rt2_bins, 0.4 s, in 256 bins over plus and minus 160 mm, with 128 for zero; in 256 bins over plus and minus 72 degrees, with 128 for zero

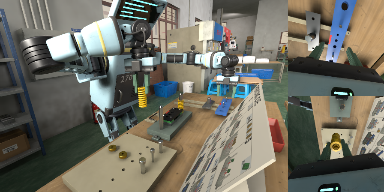R 416 -254 242, 0 -1 -100, 94 34 0, 32. L 586 333 97, 0 0 -100, 100 9 0, 72. Base. Camera 784 -653 377, -64 71 -28, 75 66 -6

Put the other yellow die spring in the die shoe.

0 135 195 124 128 128 128 255 128 128 128 128 128 128 88 128 128 128
